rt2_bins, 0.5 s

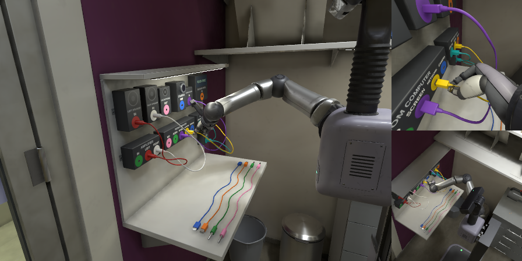R 599 -222 220, 74 -1 -68, -15 -98 -14, 0, tips 12 31 104, 14 43 106, 5 37 53, -8 35 48. Base. Camera 163 663 534, 42 -86 -30, -90 -43 -4

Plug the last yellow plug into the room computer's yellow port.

0 141 131 128 128 128 128 255 128 131 126 129 124 125 128 128 128 128 129 127 128 128 128
